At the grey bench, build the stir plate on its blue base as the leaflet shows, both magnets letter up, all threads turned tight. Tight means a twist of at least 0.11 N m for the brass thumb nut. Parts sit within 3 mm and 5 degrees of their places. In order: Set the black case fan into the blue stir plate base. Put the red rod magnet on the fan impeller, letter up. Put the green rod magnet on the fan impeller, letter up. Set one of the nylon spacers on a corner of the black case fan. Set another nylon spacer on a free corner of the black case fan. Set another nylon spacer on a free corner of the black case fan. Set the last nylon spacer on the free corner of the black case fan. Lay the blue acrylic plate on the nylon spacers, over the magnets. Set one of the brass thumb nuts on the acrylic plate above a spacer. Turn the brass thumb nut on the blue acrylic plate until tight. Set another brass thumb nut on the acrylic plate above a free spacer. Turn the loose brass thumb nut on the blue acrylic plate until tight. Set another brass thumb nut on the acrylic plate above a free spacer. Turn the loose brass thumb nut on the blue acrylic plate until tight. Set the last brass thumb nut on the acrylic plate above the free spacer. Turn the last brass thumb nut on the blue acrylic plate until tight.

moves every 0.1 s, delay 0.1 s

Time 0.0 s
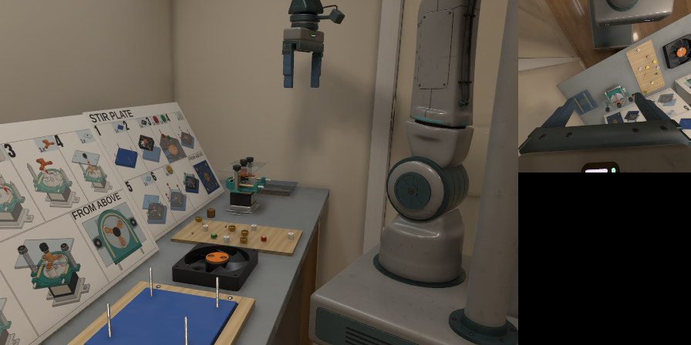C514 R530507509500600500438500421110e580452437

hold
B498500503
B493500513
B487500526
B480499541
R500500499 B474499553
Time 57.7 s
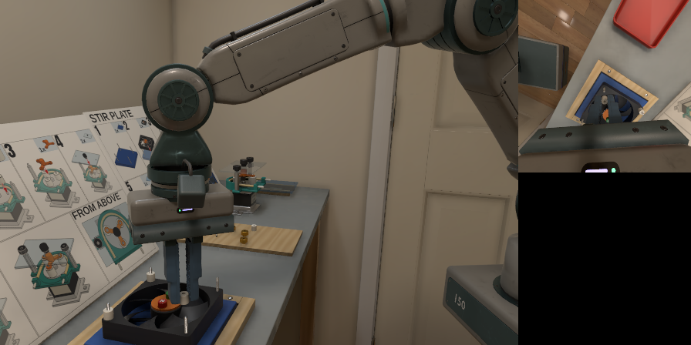C514 R480566366500600501407500463010e562481382

R502506495
R502509495
R501509497
R501509499
R501508500
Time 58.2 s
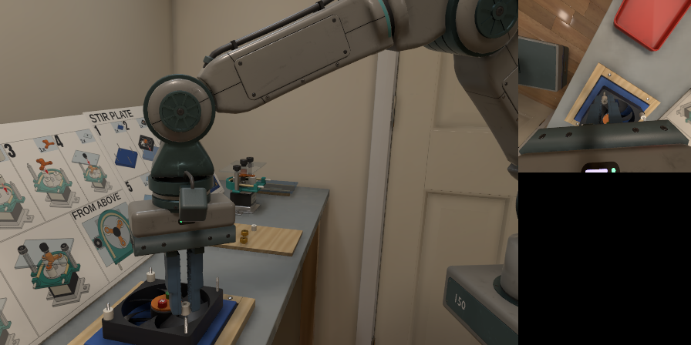C514 R481569364500600501407500463010e562481381

R500510500
R499512500
R500511500
R500507500
hold
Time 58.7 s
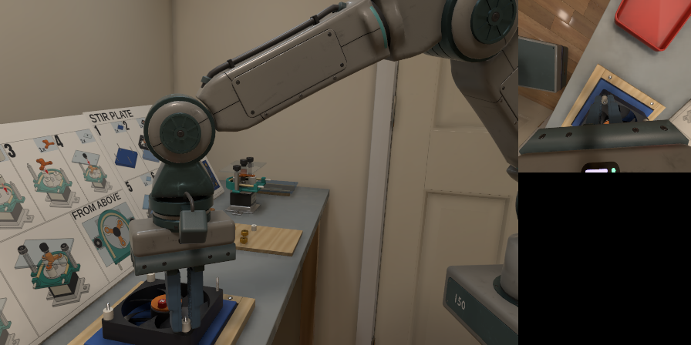C514 R481574364500600501407500463010e561483381

hold
R500501500499500500510
hold
R500500501
hold
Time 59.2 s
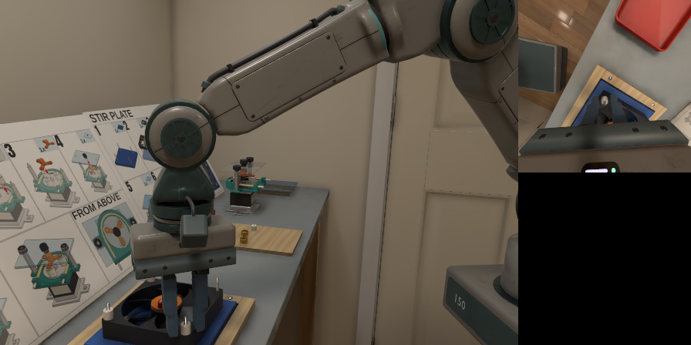C514 R481575364500600500407500463020e560483381

R500498500
R500494500
R500487501
R501480508
R503476518500501500500
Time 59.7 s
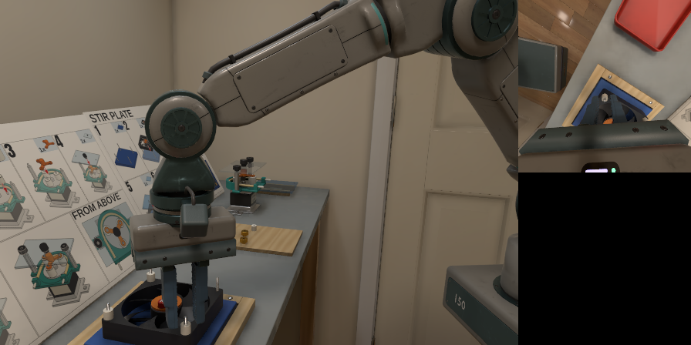C514 R481571364500600500407500463020e561482381

R506479535500504500500
R508485548500508500500
R509491556500510500500
R509495557500511500500
R510498558501513500500
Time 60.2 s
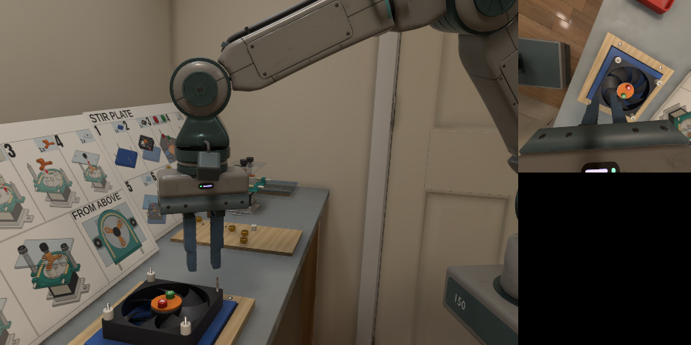C514 R485563385500600500403500474020e567474389

R510500558501514500500
R510501558500514500500
R509503558500514500503
R509505558500515500500
R509506558500515500500
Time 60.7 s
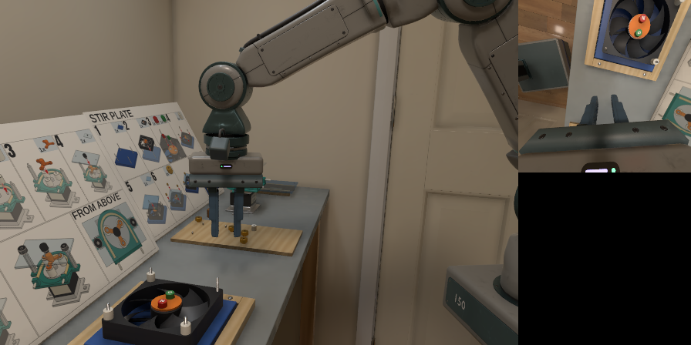C514 R490564415499600500400499498023e570470400

R510506558500515499500
R510507558500515499500
R510509557501514500500
R509510557501513500500
R509511557500512500500
